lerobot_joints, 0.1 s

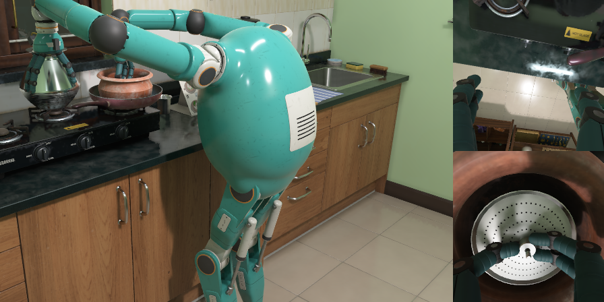R joints 112 12 -74 60 94 -97 136, 474 111 208, 6 -9 -99, 44 -89 11, 12, tips 0 -19 129, 12 9 131, -12 13 131. L joints 34 111 -11 96 -68 99 -78, 353 509 298, 0 0 -100, 0 -100 0, 126, tips 0 75 145, 12 -74 147, -12 -74 147. Torso joints 475. Base. Camera -912 1399 661, 54 -76 -36, -81 -59 3
{"right_j1.pos": 111.6, "right_j2.pos": 11.7, "right_j3.pos": -73.8, "right_j4.pos": 60.4, "right_j5.pos": 93.8, "right_j6.pos": -96.7, "right_j7.pos": 135.7, "right_grip.pos": 10, "right_thumb_x.pos": 0.0, "right_thumb_y.pos": -18.8, "right_thumb_z.pos": 129.5, "right_index_x.pos": 11.5, "right_index_y.pos": 8.8, "right_index_z.pos": 131.3, "right_middle_x.pos": -11.5, "right_middle_y.pos": 12.7, "right_middle_z.pos": 130.5, "left_j1.pos": 33.9, "left_j2.pos": 111.2, "left_j3.pos": -11.1, "left_j4.pos": 95.9, "left_j5.pos": -67.9, "left_j6.pos": 99.4, "left_j7.pos": -78.5, "left_grip.pos": 100, "left_thumb_x.pos": 0.0, "left_thumb_y.pos": 75.1, "left_thumb_z.pos": 145.5, "left_index_x.pos": 11.5, "left_index_y.pos": -74.1, "left_index_z.pos": 146.5, "left_middle_x.pos": -11.5, "left_middle_y.pos": -74.1, "left_middle_z.pos": 146.5, "t1.pos": 475.1, "forward.pos": 0.0, "left.pos": 0.0, "turn_left.pos": 0.0}

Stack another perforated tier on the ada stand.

{"right_j1.pos": 111.1, "right_j2.pos": 11.6, "right_j3.pos": -74.0, "right_j4.pos": 60.6, "right_j5.pos": 93.5, "right_j6.pos": -96.3, "right_j7.pos": 135.9, "right_grip.pos": 0, "right_thumb_x.pos": 0.0, "right_thumb_y.pos": -2.7, "right_thumb_z.pos": 120.2, "right_index_x.pos": 11.5, "right_index_y.pos": -3.1, "right_index_z.pos": 124.2, "right_middle_x.pos": -11.5, "right_middle_y.pos": -4.3, "right_middle_z.pos": 119.5, "left_j1.pos": 33.9, "left_j2.pos": 111.2, "left_j3.pos": -11.1, "left_j4.pos": 95.9, "left_j5.pos": -67.9, "left_j6.pos": 99.4, "left_j7.pos": -78.5, "left_grip.pos": 100, "left_thumb_x.pos": 0.0, "left_thumb_y.pos": 75.1, "left_thumb_z.pos": 145.5, "left_index_x.pos": 11.5, "left_index_y.pos": -74.1, "left_index_z.pos": 146.5, "left_middle_x.pos": -11.5, "left_middle_y.pos": -74.1, "left_middle_z.pos": 146.5, "t1.pos": 475.1, "forward.pos": 0.0, "left.pos": 0.0, "turn_left.pos": 0.0}
